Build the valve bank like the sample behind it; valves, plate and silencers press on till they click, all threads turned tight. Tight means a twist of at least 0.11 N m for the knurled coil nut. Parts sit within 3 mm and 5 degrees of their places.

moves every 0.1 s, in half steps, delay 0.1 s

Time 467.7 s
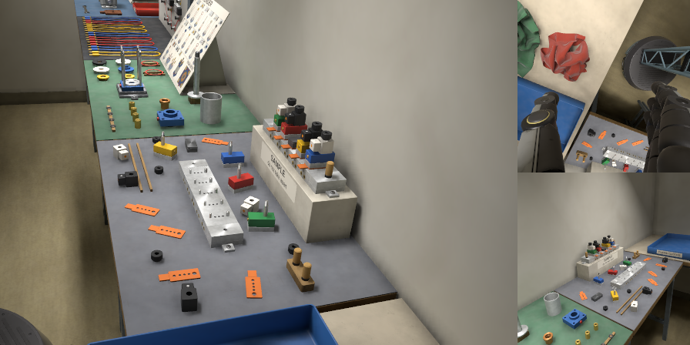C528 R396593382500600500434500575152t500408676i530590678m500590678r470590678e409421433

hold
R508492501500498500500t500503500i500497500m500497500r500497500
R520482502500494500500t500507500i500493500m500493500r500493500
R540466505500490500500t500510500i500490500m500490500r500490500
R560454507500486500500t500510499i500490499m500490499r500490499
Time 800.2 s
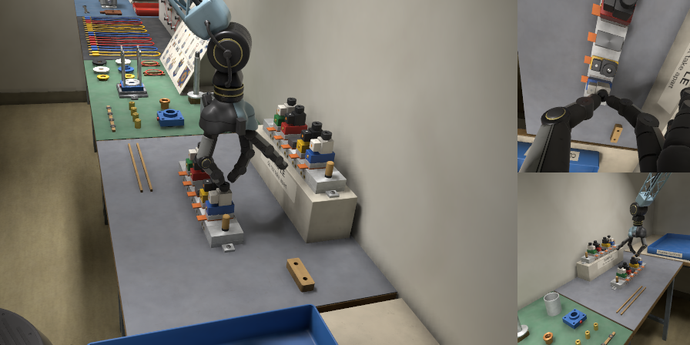C528 R493633501503600501582497557008t500483676i530625657m500515678r470625657e409483502

R500500500500400500500
R500500500500398502500
R500500500502396502500
R500500500502396502500
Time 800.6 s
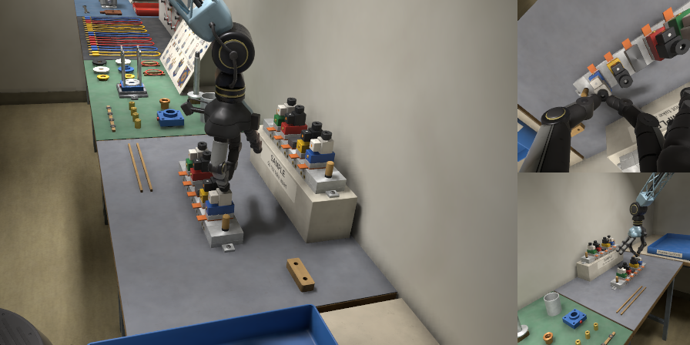C528 R493633501500600502522498597008t500483676i530625657m500515678r470625657e410483492

R498502500500396500500
R498502500500394500500
R498500500502394500500
R498500498502394502500
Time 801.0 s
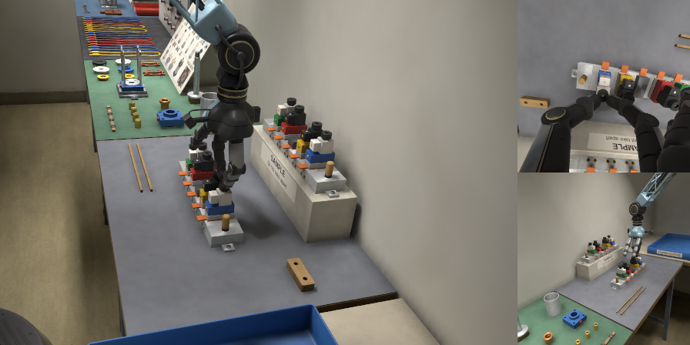C528 R493633501498600502448497586008t500483676i530625657m500515678r470625657e411486481

R500500500500396500500
R500502502500396500500
R500500500500394500500
R500500498500394502500
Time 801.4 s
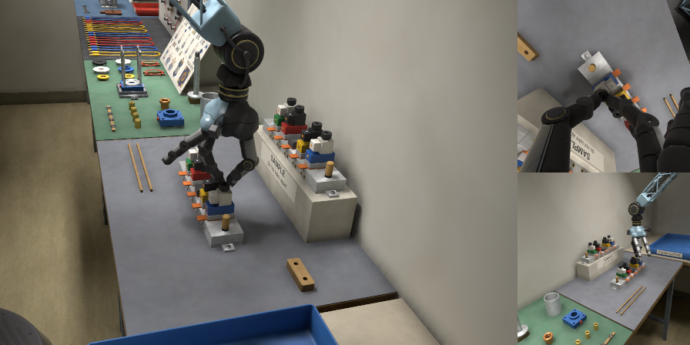C528 R492633501497600500404497527008t500483676i530625657m500515678r470625657e412489472

R500502500500418500500
R500508502500458500500
R498508500
R500504500
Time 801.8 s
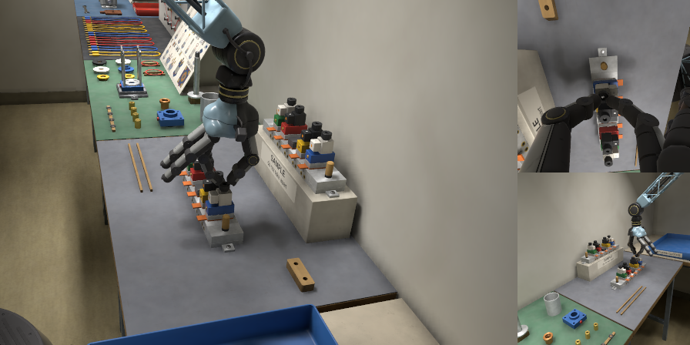C528 R492634501496600498402496479008t500483676i530625657m500515678r470625657e413492465

hold
R500502500
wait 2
Rt500501500m500499500
Rt500504500m500496500
hold
Rt500504500m500495500
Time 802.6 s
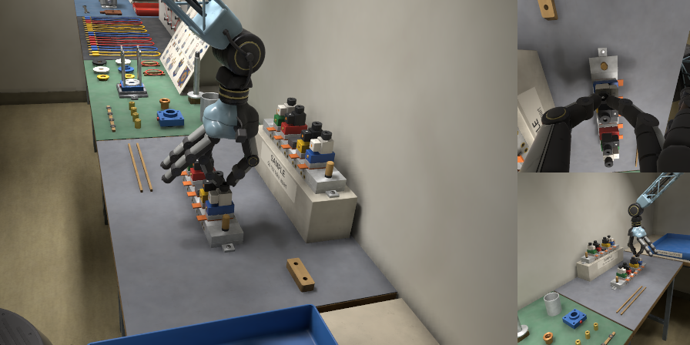C528 R492634501497600498402496480007t500484676i530625657m500514678r470625657e413493465

Rt500505500m500494500
Rt500505500
Rt500501499m500496498
Rt500510496i500497503m500482492r500497503
Rt500519491i500493506m500469484r500493506
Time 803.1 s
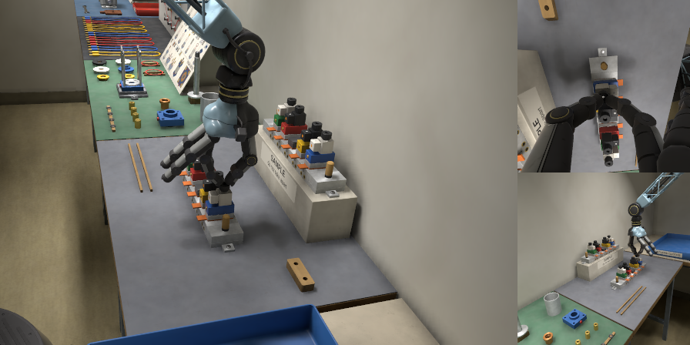C528 R492634501497600498402496480003t500487676i530625657m500513679r470625657e413492465

Rt500524487i500493506m500461477r500493506
Ri500492506r500492506
Ri500492506r500492506
Ri500492506r500492506
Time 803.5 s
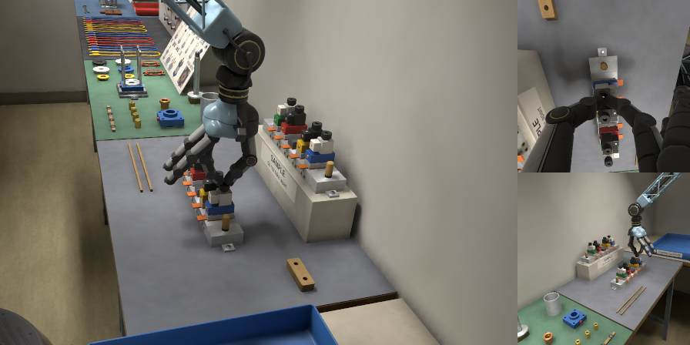C528 R492634501496600498402496480000t500489675i530617663m500512679r470617663e413492465

Ri500492505r500492505
Ri500492505r500492505
Ri500492505r500493504
R500512500i500492505r500493504
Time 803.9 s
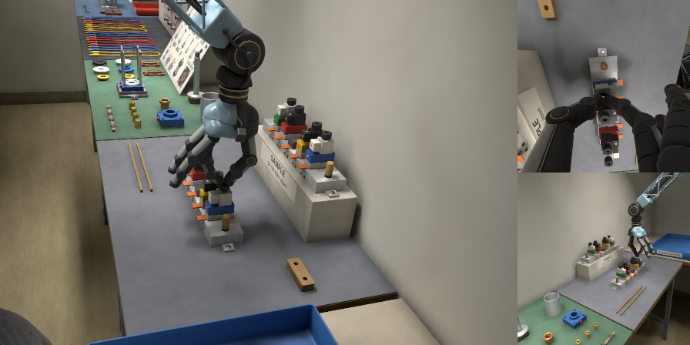C528 R492634501496600498402496480000t500489675i530607670m500512679r470607670e413492465

R500520500500506500500
R500522502500540500500i500497501r500495502
R500522502500578500500
R500522502500602500500i500499500r500497501
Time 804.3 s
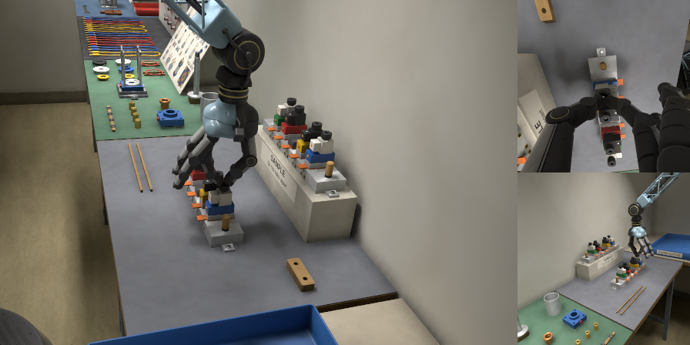C528 R492634501497600499401497490000t500489675i530599675m500512679r470600674e413492467

R500522502500608500500i500497501r500496501
R502522502500610500500
R502522502500610500500i500497501
R502522502500608498500
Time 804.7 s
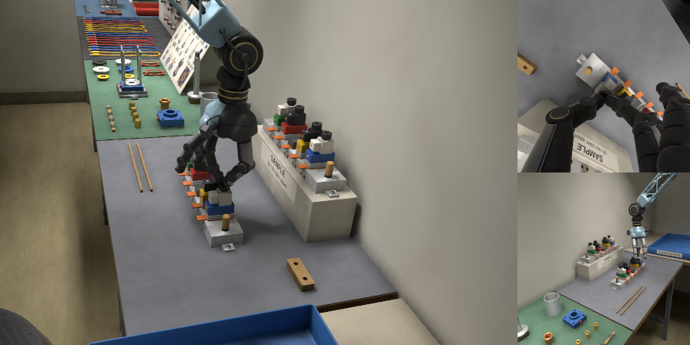C528 R492634501497600501420497560000t500489675i530597675m500512679r470594676e412489475

R502522502500608498500
R502522500500610500500
R504522500500610500500
R504522500498608500500
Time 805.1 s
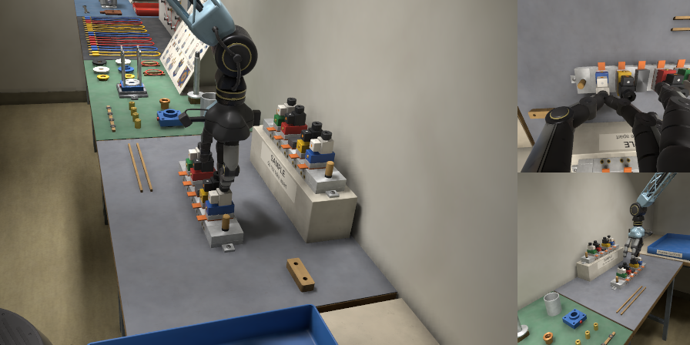C528 R492634501499600503485497599000t500489675i530595676m500512679r470594676e411485485

R502522500498606500500
R502522500500606500500
R502522500500606500500
R502522500498604500500
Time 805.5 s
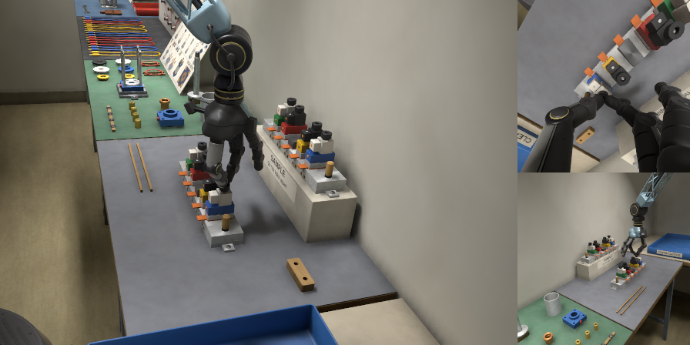C528 R492634501502600503557497582000t500488675i530595676m500512678r470594676e410484496

R502522500498604500500
R502522500498604500500
R502522498500604500500
R500522498498604500500
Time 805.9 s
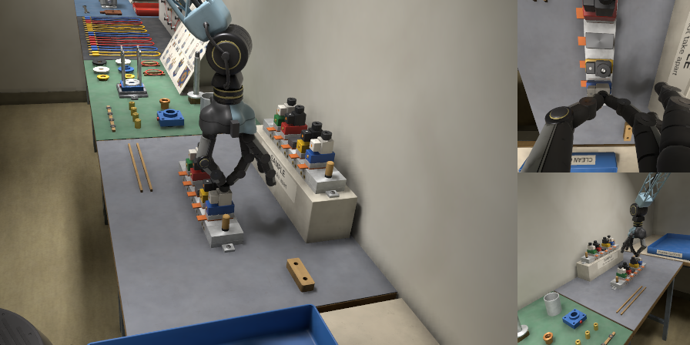C528 R493634501503600500598497522000t500488675i530595676m500512678r470594676e410484507

R500522498498604500500
R500522500498604500500
R500522500498604500500
R500524500498604500500
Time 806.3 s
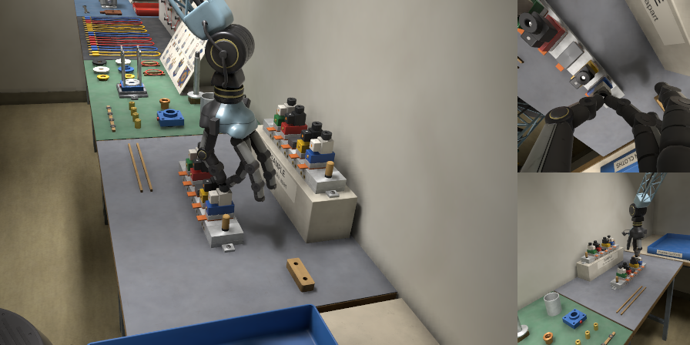C528 R493634501503600498587497450000t500488675i530595676m500512678r470594676e410485519

R500524500498604500500
R500522500498600500500
R500522500498584500500e509532556
R500522500498566500500e510530546
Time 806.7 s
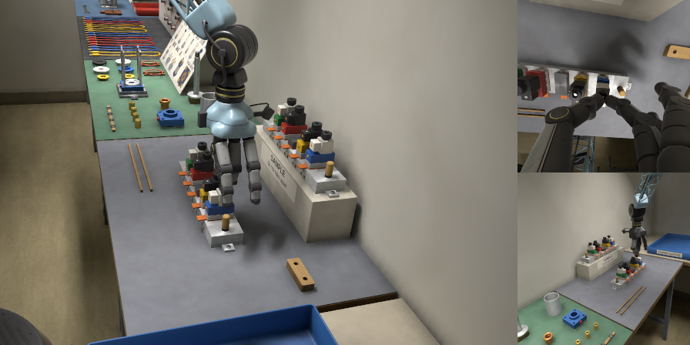C528 R493634501501600497531496405000t500488675i530595676m500512678r470594676e410489531

R500522500498556500500
R500522500500554500500
R500522502500554500500
R500522502498554502500
